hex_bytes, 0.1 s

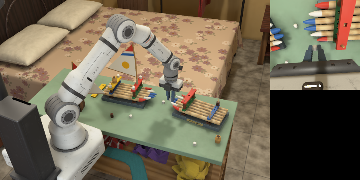R 127 1047 1333, 0 100 1, 86 0 -51, 15. Camera 1154, -3 59 80, 100 6 0

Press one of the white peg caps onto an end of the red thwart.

8208E17357FF7E5822FFF
